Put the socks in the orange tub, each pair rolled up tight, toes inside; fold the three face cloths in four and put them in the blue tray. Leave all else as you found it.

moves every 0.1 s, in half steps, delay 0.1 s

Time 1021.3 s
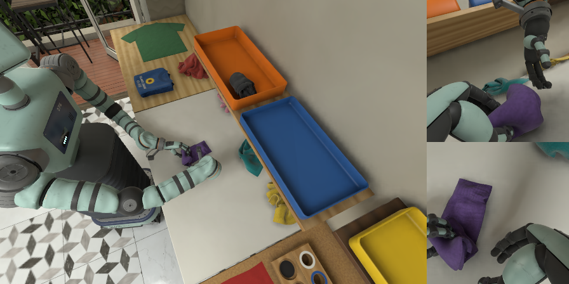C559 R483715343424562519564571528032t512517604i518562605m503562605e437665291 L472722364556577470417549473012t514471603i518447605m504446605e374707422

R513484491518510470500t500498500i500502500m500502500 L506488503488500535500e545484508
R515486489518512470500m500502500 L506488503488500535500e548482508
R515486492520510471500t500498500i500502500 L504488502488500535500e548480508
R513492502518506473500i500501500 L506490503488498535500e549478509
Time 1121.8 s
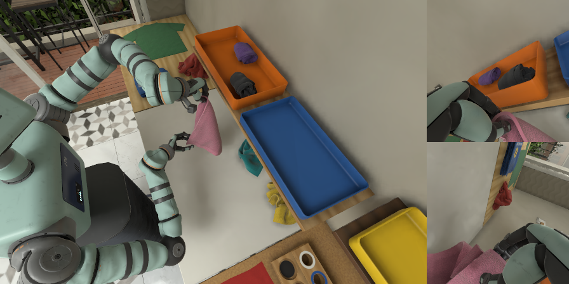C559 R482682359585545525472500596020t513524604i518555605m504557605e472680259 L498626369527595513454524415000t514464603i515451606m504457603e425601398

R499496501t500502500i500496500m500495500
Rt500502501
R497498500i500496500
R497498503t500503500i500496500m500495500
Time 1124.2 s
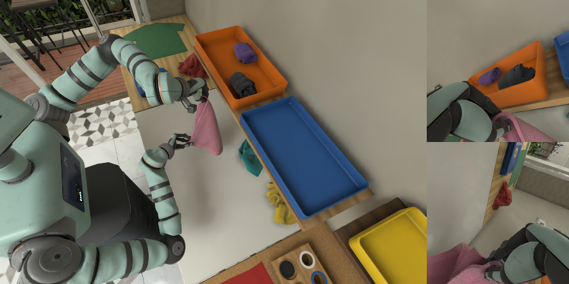C559 R482682360585545525472500596000t510532605i519542606m504542606e472680260 L498626369527595513454524415000t514464603i515451606m504457603e425601398

hold
hold
hold
hold
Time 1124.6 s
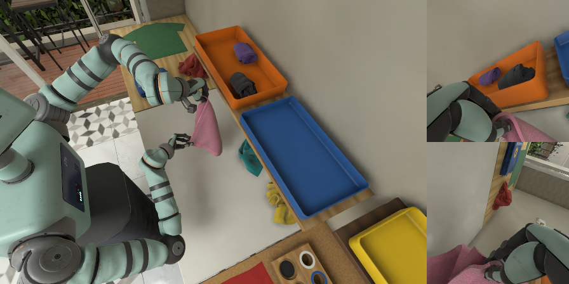C559 R482682360585545525472500596000t510532605i519542606m504542606e472680260 L498626369527595513454524415000t514464603i515451606m504457603e425601398

hold
hold
hold
hold
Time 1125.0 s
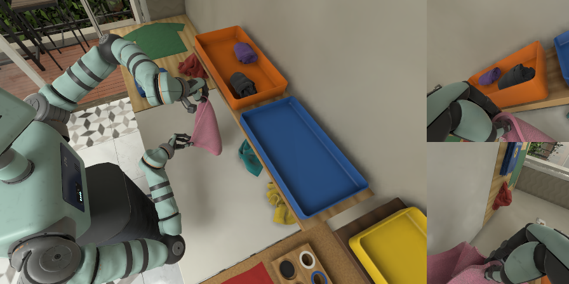C559 R482682360585545525472500596000t510532605i519542606m504542606e472680260 L498626369527595513454524415000t514464603i515451606m504457603e425601398

hold
hold
hold
hold
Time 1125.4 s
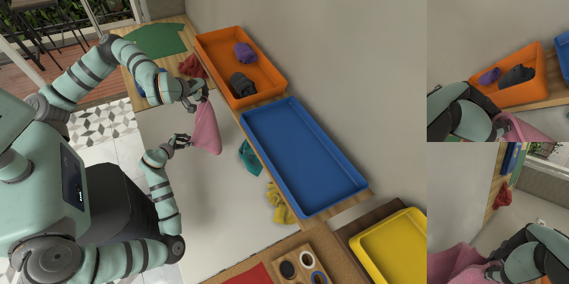C559 R482682360585545525472500596000t510532605i519542606m504542606e472680260 L498626369527595513454524415000t514464603i515451606m504457603e425601398

hold
hold
hold
hold
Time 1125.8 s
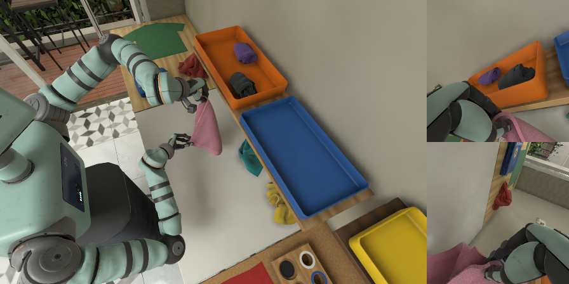C559 R482682360585545525472500596000t510532605i519542606m504542606e472680260 L498626369527595513454524415000t514464603i515451606m504457603e425601398

hold
hold
hold
R492488497498500507500e507490505 L499500499500514503500
R485482492497500514500 L499504499498530507500
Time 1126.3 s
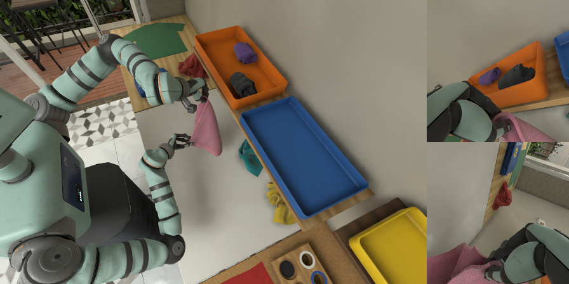C559 R482682360585545525472500596000t510532605i519542606m504542606e472680260 L498626369527595513454524415000t514464603i515451606m504457603e425601398

R482480492495500515500 L499508501498534507500
R482480492495500515500 L499508501498534504500
R482478492497500514500 L499506501498534504500
R481478491497500514500 L499504501500534506500
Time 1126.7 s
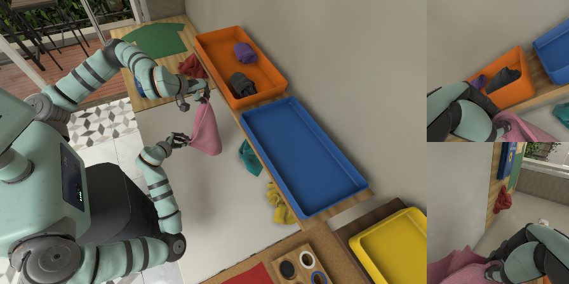C559 R478679359580555524472500596000t510532605i519542606m504542606e472679262 L498628369525597506434521428000t515464603i514451605m504457603e424609404

R481480491495500515500 L500504500498534507500
R481480491495500515500 L499506499498534507500
R483480491495500515500 L499506499500534506500
R482480492494500514500 L500506500500534506500
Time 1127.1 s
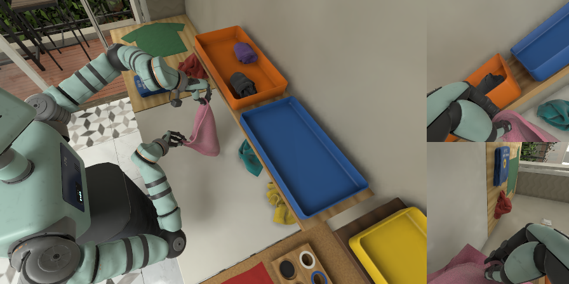C559 R474676357573565522472500596000t510532605i519542606m504542606e472678264 L498630369520598499416517448000t515464603i514451605m504457603e422616408

R479476492495500513500 L500510500500534506500
R478474490495500515500 L499512499501534504500
R479474489495500515500 L499512499503534503500
R479472489495500515500 L499512499503536503500e497538506
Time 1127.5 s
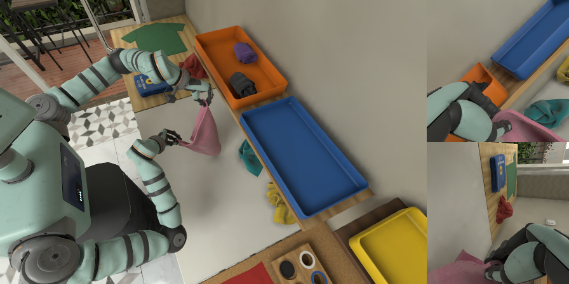C559 R470671355565573519471500596000t510532605i519542606m504542606e473676268 L499632369515599495405513471000t515464603i514451605m504458603e420623411

R476472489495500515500 L499512499503536503500e500538503
R478472490495500515500 L499514499503536503500
R478474490495500515500 L499514499503536503500
R478474490496500517500 L499512499503534503500
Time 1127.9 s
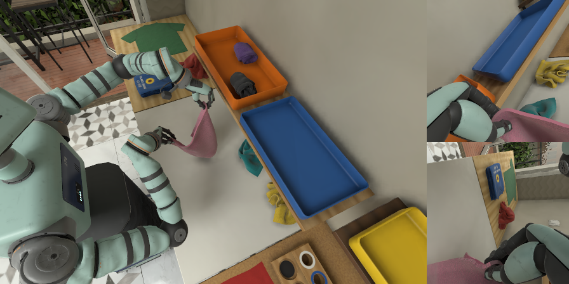C559 R465666353556581517471500596000t510532605i519542606m504542606e474672272 L499636369511599493401511498000t516464603i514452605m504458603e419630413

R476474489496500517500e504482513 L500512497503534503500
R476472489495500515500 L500512497506536503500
R478472490495500515500 L499512499506536503500
R479474489495500515500 L499514499503534503500
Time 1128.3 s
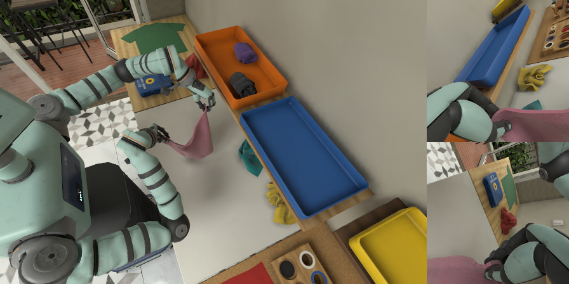C559 R460661351546588514471500596000t510532605i519542606m504542606e476667275 L499639369507600493404509525000t516464603i514452605m504458603e420634412

R479474489494498517500 L500512497503534503500
R478474490494498517500 L500512497503536503500
R478474490495500515500 L499512496503536503500
R479472489495500515500 L497512497503534503500
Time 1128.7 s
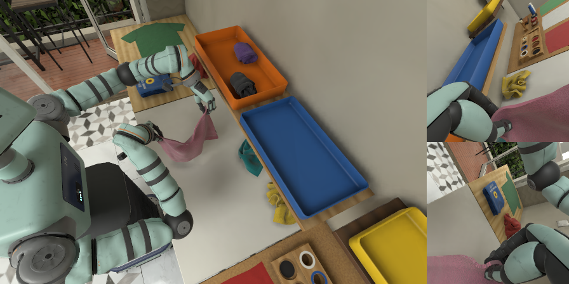C559 R455656350535593510470501596000t510532605i519542606m504542606e479660276 L499643369503600494414506550000t516464603i514452605m504458603e421637411

R479472489496500517500e507480505 L499514499504534504500
R478474490496500517500e504484504 L500514497504536504500
R478476490495500515500e506480503 L500512497503536503500
R479476489495500515500e504480502 L499510496504532502500
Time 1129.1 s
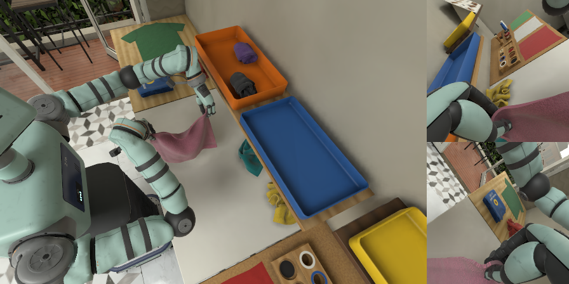C559 R450651348523597507471500596000t510532605i519542606m504542606e481654277 L499647369499600496430502572000t517463603i514452605m504458603e424638407

R485484492 L499506496503520500500
R494492497 L497498497
hold
hold
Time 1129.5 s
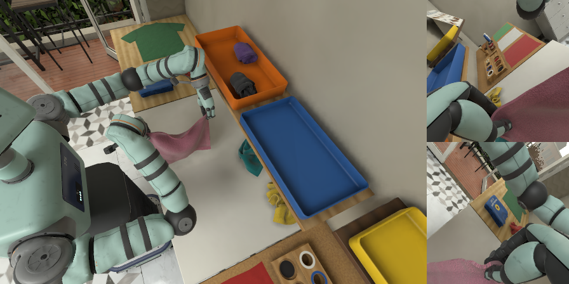C559 R447648347516599505471500596000t510532605i519542606m504542606e482651278 L499648369498600498442501582000t517463603i514452605m504459602e426638405

hold
hold
hold
hold
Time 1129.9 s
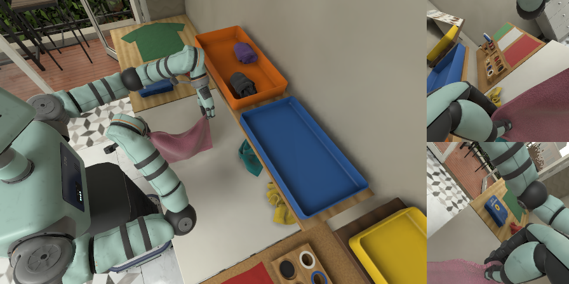C559 R447648347516599505471500596000t510532605i519542606m504542606e482651278 L499648369498600498442501582000t517463603i514452605m504459602e426638405

L499496499
hold
hold
hold
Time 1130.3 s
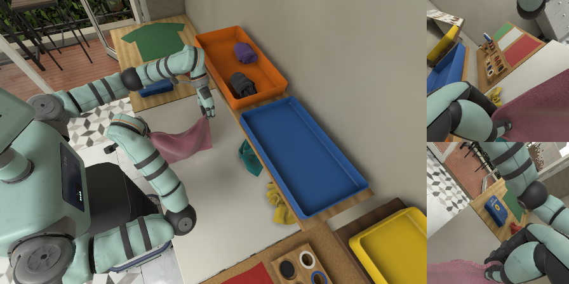C559 R447648347516599505471500596000t510532605i519542606m504542606e482651278 L499648369498600498442501582000t517463603i514452605m504459602e426638405

hold
hold
hold
hold
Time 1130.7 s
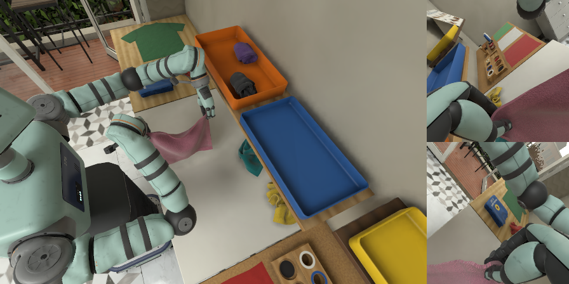C559 R447648347516599505471500596000t510532605i519542606m504542606e482651278 L499648369498600498442501582000t517463603i514452605m504459602e426638405

hold
hold
hold
hold
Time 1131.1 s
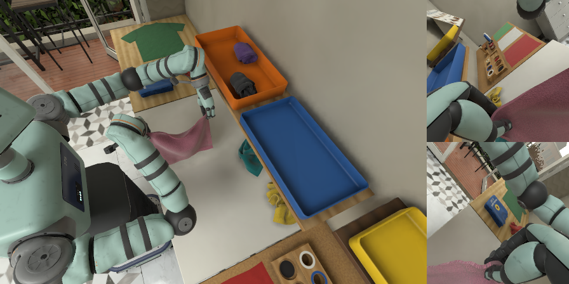C559 R447648347516599505471500596000t510532605i519542606m504542606e482651278 L499648369498600498442501582000t517463603i514452605m504459602e426638405

hold
hold
hold
hold
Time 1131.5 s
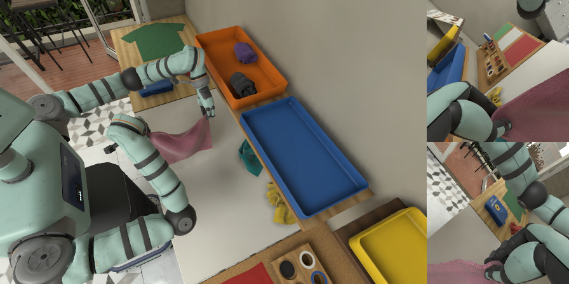C559 R447648347516599505471500596000t510532605i519542606m504542606e482651278 L499648369498600498442501582000t517463603i514452605m504459602e426638405

hold
hold
hold
hold
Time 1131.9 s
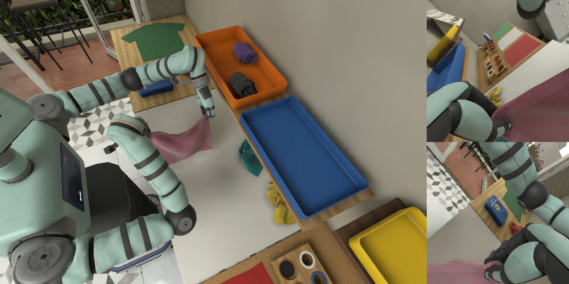C559 R447648347516599505471500596000t510532605i519542606m504542606e482651278 L499648369498600498442501582000t517463603i514452605m504459602e426638405

hold
hold
hold
hold
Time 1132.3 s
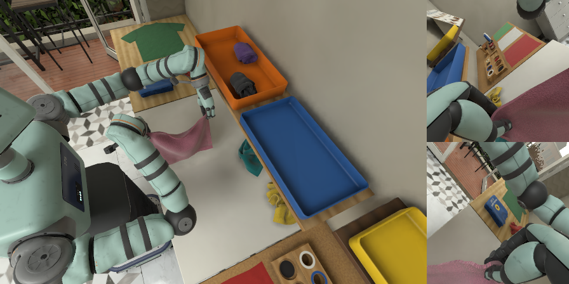C559 R447648347516599505471500596000t510532605i519542606m504542606e482651278 L499648369498600498442501582000t517463603i514452605m504459602e426638405

hold
hold
hold
hold
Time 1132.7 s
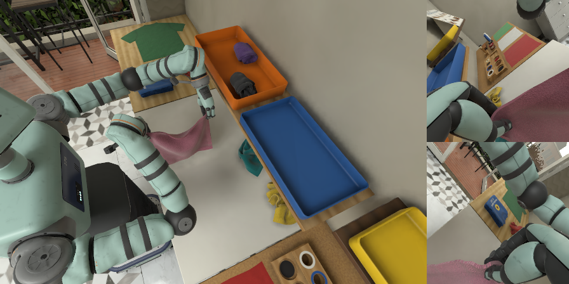C559 R447648347516599505471500596000t510532605i519542606m504542606e482651278 L499648369498600498442501582000t517463603i514452605m504459602e426638405

hold
R490508504498498504500 L497508506501504501500
R481518509498496507500 L495518515501508501500
R480522513497496508500 L493522520500510500500
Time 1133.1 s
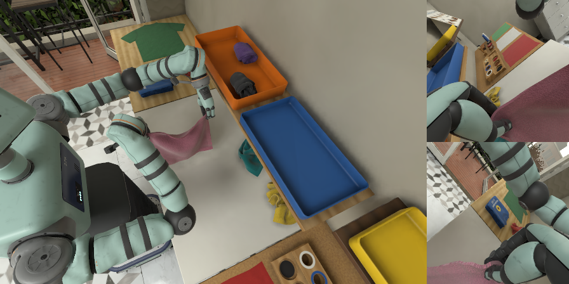C559 R446650347514599504470500595000t510532605i519542606m504542606e481652278 L499650370497600498444500583000t517463603i514452605m504459602e426638405

R481522512497498508500 L492522518500510500500
R489524502498500507500 L495524507
R498524491500500506500 L502524493
R503524486e492536485 L503522486
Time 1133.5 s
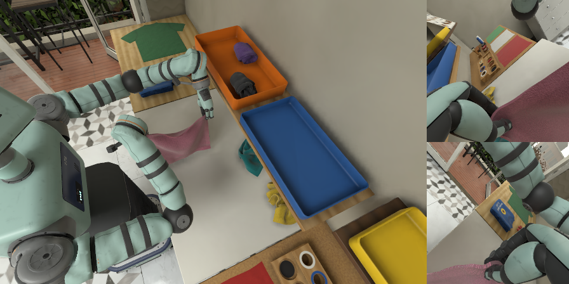C559 R443656349509600503468500595000t510532605i519542606m504542606e479657279 L498656373497600498448500586000t517463603i514452605m504459602e425642406

R506524483498500504500e492538483 L505522482501500501500
R511524471501500507500 L510522469504500502500
R516522458505500506500 L516522458507500505500
R519522450508500506500 L519522450507500505500
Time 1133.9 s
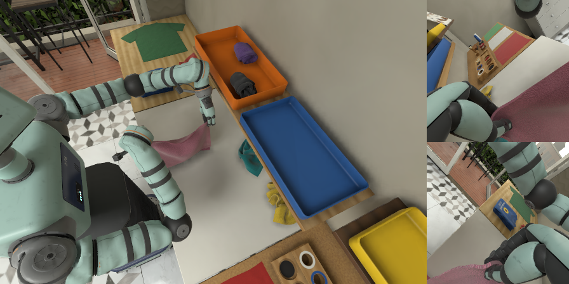C559 R445662345504600504469498595000t510532605i519542606m504542606e477665274 L500662368496600500448498586000t517463603i514452605m504459602e426645403

R522522447507500507500e489552440 L519522447508500503500
R524530443504498507500e482554435 L521530443507500502500
R525538439503498506500e476554427 L524538440504500502500
R525542439501500504500e470552422 L524542437504500502500
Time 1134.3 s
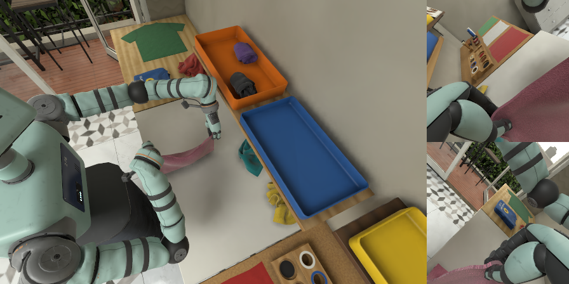C559 R450668333499600509468491594000t510532605i519542606m504542606e475676261 L505668357493600505449492585000t517463603i514452605m504459602e432645395

R525544439501500504500e467546425 L524542437504500502500
R521540446498500504500e468538435 L520538444
R518536454497500503500e473528446 L518536454
R517534460497500503500e474522453 L515534460499500499500
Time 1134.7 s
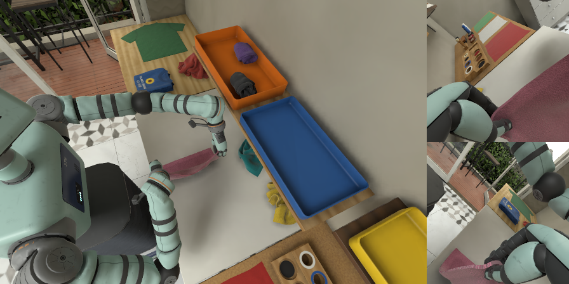C559 R456678320496599510468489594000t510532605i519542606m504542606e468686245 L511678344491599508449489585000t517463603i514452605m504459602e437648384

R516536461497500503500e472522455 L513534461
R516534461496500501500e469518458 L515534460497500497500
R515534460496500501500e471514462 L515534460
R514536462493498501500e476510465 L514536462496500496500
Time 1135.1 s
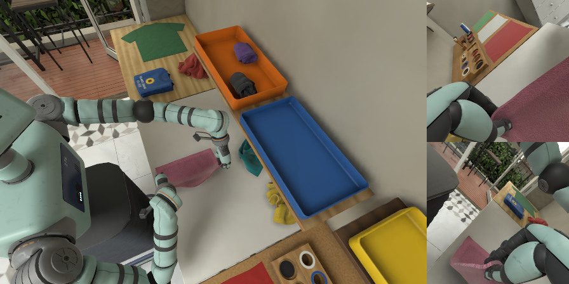C559 R460686311494600508469491595000t510532605i519542606m504542606e461691234 L515686335492599506449490585000t517463603i514452605m504459602e439650376

R514538465489498499500e484506468 L512538465492500494500
R516538467487500501500e486502472 L511538468490500492500
R513536469487500501500 L511536471490498492500
R507522480492500500500 L504520480
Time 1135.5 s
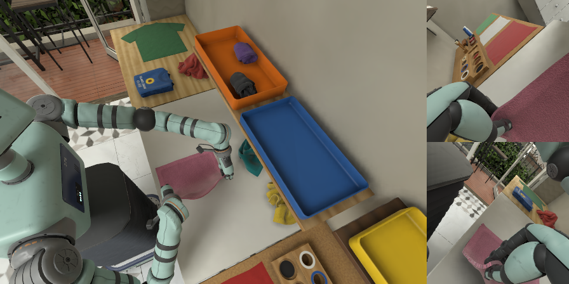C559 R463695303493600500468497595000t510532605i519542606m504542606e456693227 L518695327495600500449497586000t517463603i514452605m504459602e440653368

hold
L496496501
hold
hold
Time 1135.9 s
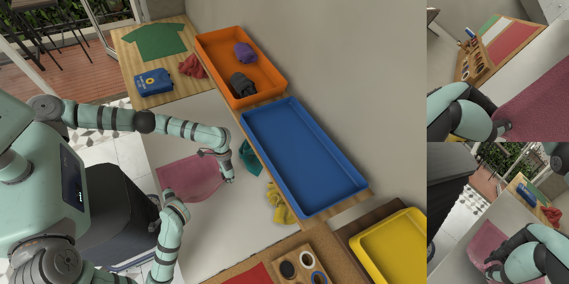C559 R464697301493600498468500595000t510532605i519542606m504542606e455693224 L519697325496600499448499585000t517463603i514452605m504459602e440654366

hold
R497496503 L496496501
L494496503
hold
hold
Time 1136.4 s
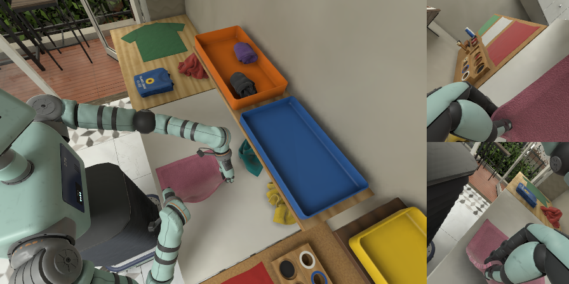C559 R464697302493600498468500595000t510532605i519542606m504542606e455693225 L519697325496600499448499585000t517463603i514452605m504459602e440654366

hold
R491500514495498494500 L492498512493504495500
R483502526489496488500 L486500523488508492500
R480502532489496485500 L486502529485510492500
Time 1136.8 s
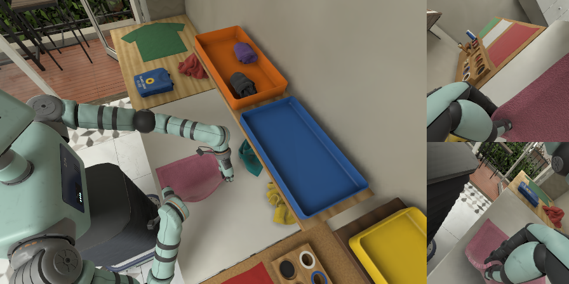C559 R463698303496600495467503594000t510532605i519542606m504542606e456693226 L518698327498600496450503586000t517463603i514452605m504459602e439655368

R479502533488496487500e521494541 L484502530485510492500
R477502540485496489500e527490554 L478504539485506492500
R475504550483498491500 L474506548483502491500
R473506557482500492500 L475506555482500489500
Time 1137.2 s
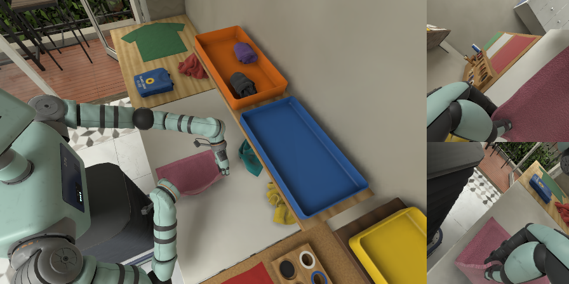C559 R459699311505599484465517592000t510532605i519542606m504542606e462691235 L515699334504599484455516588000t517463603i514452605m504459602e435662375

R472508555480500493500 L473508557481500491500
R473514554482500492500e515484573 L472516555481500491500
R475522553482500492500e502492574 L472524553481500491500
R473526554482500492500e497492573 L472526553482500492500
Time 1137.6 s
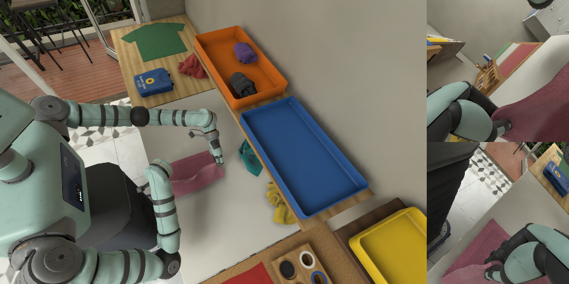C559 R454702323511595470467532589000t510532605i519542606m504542606e468686250 L510702346511595470457532584000t517463603i514452605m504459602e426671385

R474528551483500494500e492492572 L475528553483500491500
R475530547485500495500e486496562 L477532548483500491500
R478534541486500494500e489490553 L478536541485500492500
R481536539486500494500e493484549 L478536539486500494500
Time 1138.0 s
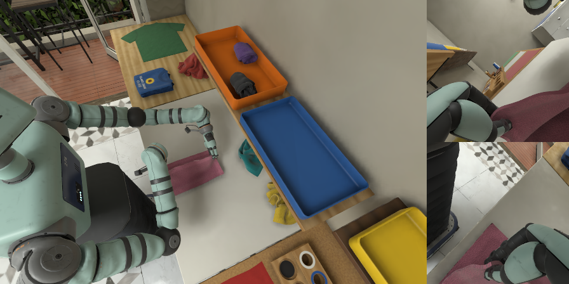C559 R449709334515589457469546583000t510532605i519542605m504542606e467684266 L505709357518589458459546579000t517463603i514452605m504459602e419678389

R481536536487500495500e486490548 L481534536489500494500
R485528528492500497500 L485528528492500494500
R489522518496500496500 L489522518494500497500
R492518512497500497500 L491520514496500498500
